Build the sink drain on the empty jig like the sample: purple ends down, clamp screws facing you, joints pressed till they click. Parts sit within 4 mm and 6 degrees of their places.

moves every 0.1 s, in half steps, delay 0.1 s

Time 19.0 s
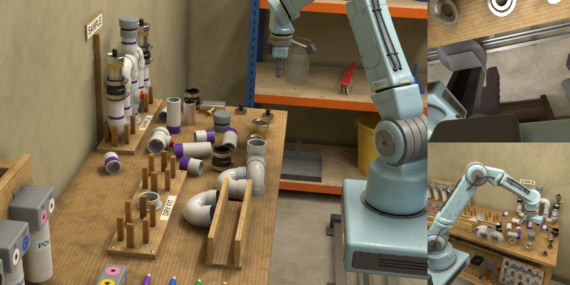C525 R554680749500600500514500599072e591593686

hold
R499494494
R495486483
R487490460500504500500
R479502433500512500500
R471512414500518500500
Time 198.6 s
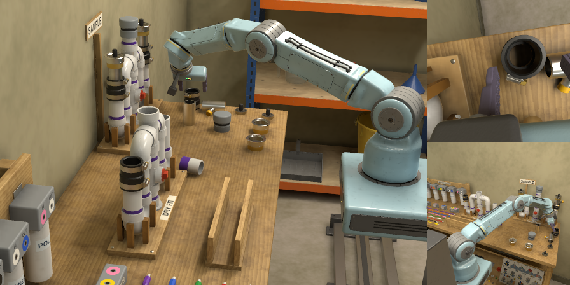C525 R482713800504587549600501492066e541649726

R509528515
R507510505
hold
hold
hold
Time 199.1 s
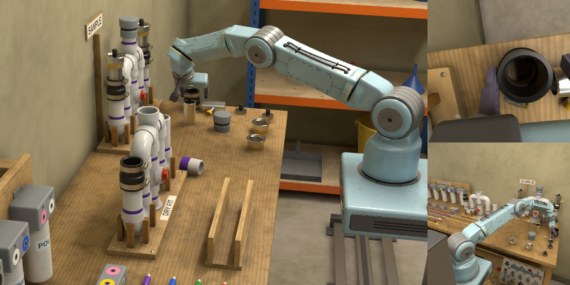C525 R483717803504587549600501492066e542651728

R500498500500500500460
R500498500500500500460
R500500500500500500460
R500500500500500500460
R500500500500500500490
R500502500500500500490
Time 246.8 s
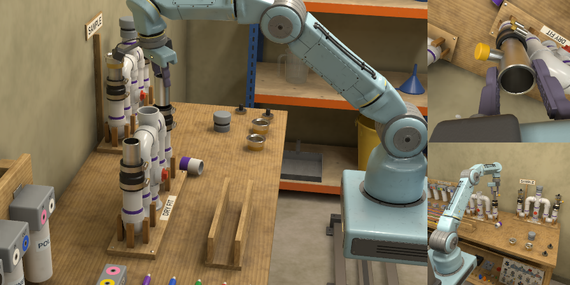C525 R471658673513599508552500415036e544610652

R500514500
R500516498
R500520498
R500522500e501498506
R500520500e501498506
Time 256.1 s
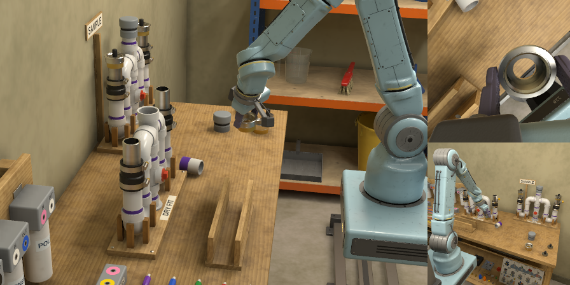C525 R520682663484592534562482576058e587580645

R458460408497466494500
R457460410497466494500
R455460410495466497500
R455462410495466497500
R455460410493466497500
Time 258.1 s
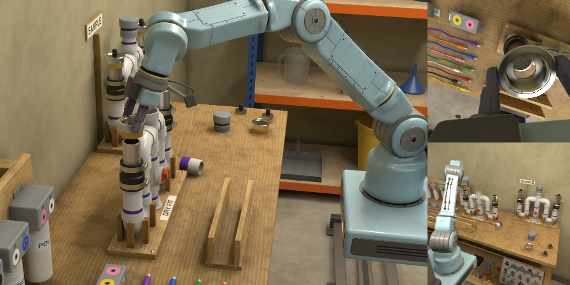C525 R463653582468594487463500593058e551604628

hold
hold
R500504500
R500510500
R500512500
R500512500
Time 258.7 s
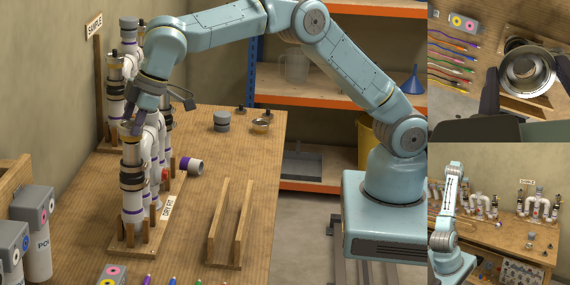C525 R463655582468594487464500593058e551605628

R500514500
R500516500
R500514502
R500512500
R498514500500500498500e491508508
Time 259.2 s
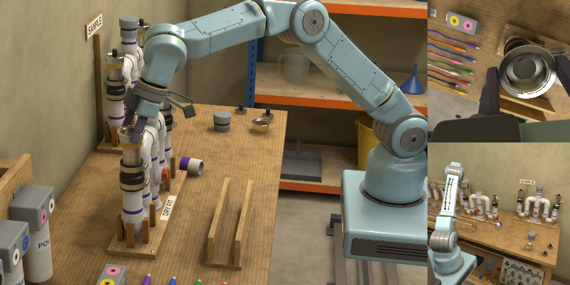C525 R463659583468594487463500593058e551605628

R498518498499500496500
R498524498497500494500
R498532498
R496538499495500493500
R495542497494500491500
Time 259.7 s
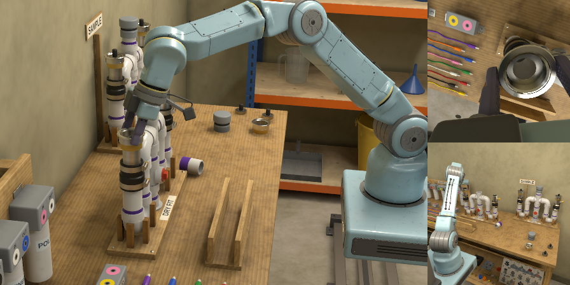C525 R463659582468594487463500593058e550606628

R495542497
hold
hold
hold
R498522498497500496500
R500512500500500498500
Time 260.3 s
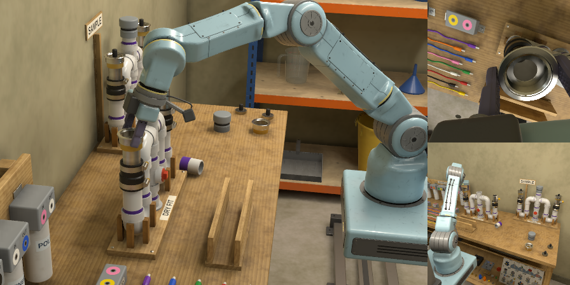C525 R463661582469594487463501593058e550606629

R500504500500500500500
R500498502
R500498502502500500500
hold
hold
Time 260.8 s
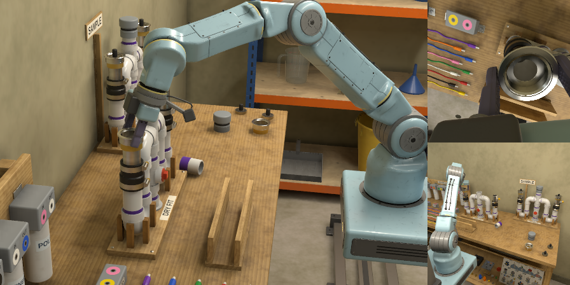C525 R463661582469594487463501593058e550606629

hold
hold
R500498500502500502514
hold
hold
R500500502500500500500
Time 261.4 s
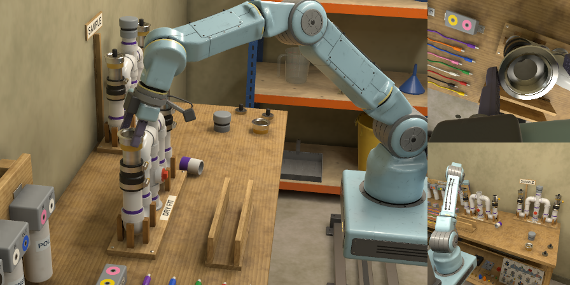C525 R463660582469594488463500593072e550605628

R500500500
R502500498
R506484499500500498500
R515454504
R525436516
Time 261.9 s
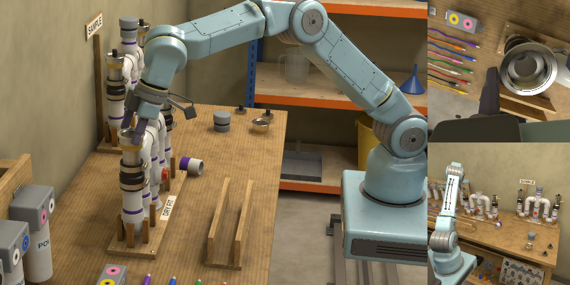C525 R465656583469594487463501593072e552604629

R534436535500504498500
R540460556499506496500
R541496576499508496500
R543522590499508494500
R544530594499508494500
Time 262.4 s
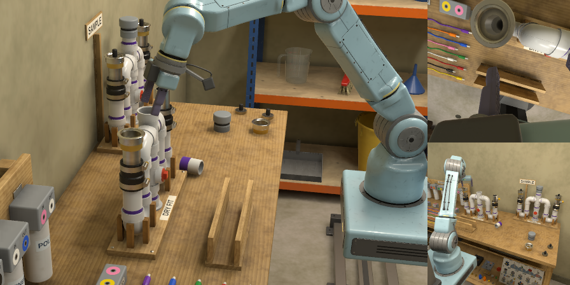C525 R476649599472595488469503595072e564592639

R542532592499510494500
R541532590501510494500
R540534593501510492500
R540534593499510492500
R540536593499512494500
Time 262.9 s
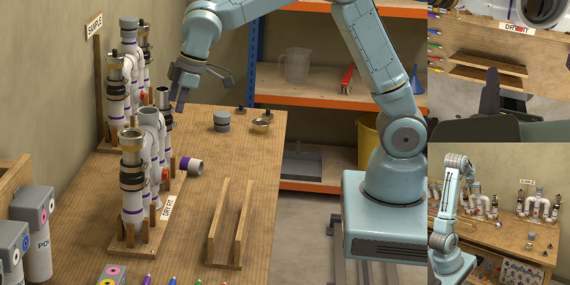C525 R487658625476597489478505597072e575586650

R541536590501512494500
R542536592501512492500
R539536591501512492500
R539536591501512494500
R540538593501512494500
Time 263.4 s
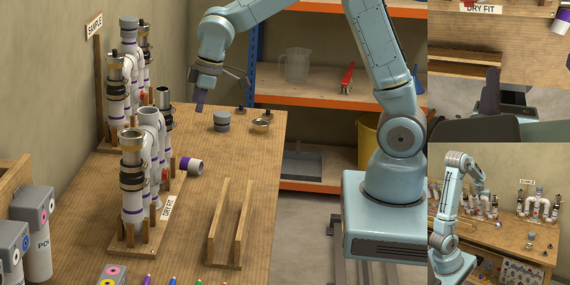C525 R499668650481598492490506599072e581583657

R540540593501512492500
R539538591501512492500
R539538591501512494500
R539538591501512494500
R539538591501512494500
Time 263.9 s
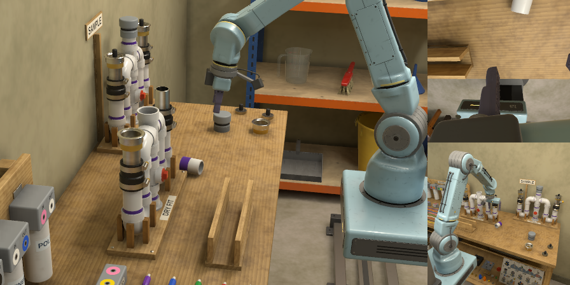C525 R510679675487599494502506600072e583583665

R539538591503512493500
R540538593503512493500
R539540591501512494500e496514547
R539540591501512494500
R539540591503512493500
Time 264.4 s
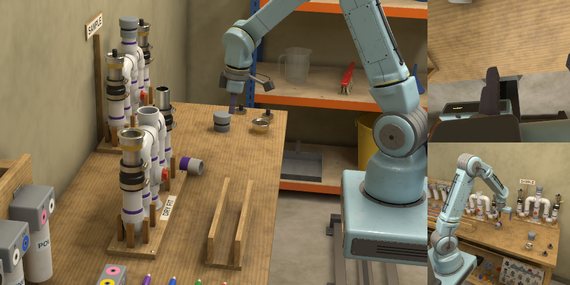C525 R521690700492600496514505599072e582587677

R539540591503512493500
R539542591501510496500
R539542591501510496500
R539542589503510495500
R539544587503510495500
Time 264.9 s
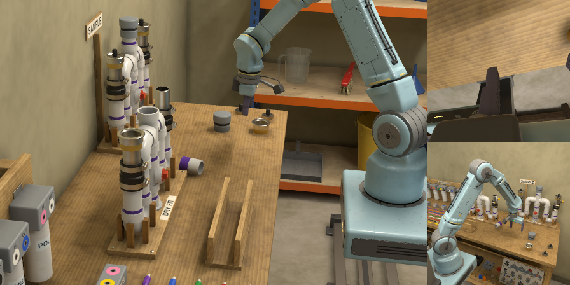C525 R532701725497600499524502597072e580593690

R537544587501510496500
R536544581501508496500
R530542570504506497500
R523536553502504498500
R515530532
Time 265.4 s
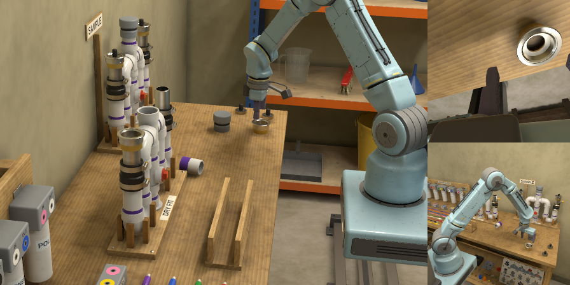C525 R540713745500600500530500595072e578603704

R507518515
R501508506
hold
R500500500
hold
R500506500
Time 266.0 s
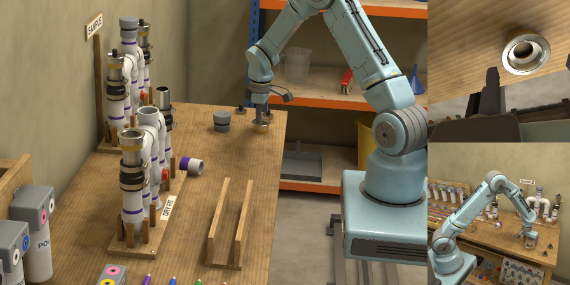C525 R541715747500600500530500595072e578604706

R500520500
R500528500
R502528500
R502522502
R503516506
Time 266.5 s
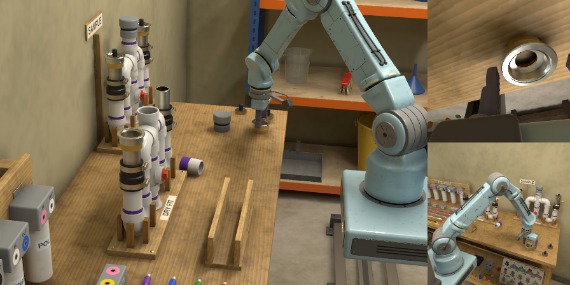C525 R542721747500600500530500595072e576608708

R501510506
hold
hold
hold
R500500500500502500471
hold
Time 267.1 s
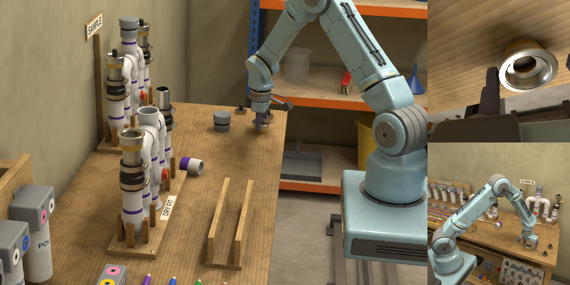C525 R542722748500600500531500595069e576609709

R500500500500500500500
hold
hold
hold
R500482500
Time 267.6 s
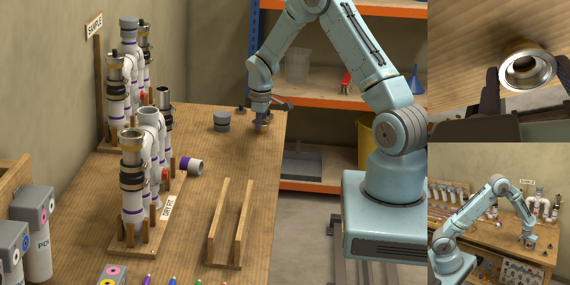C525 R542722748500600500531500595058e576609709

R500448500
R488424488
R469422463
R452428441500502500500
R444436430
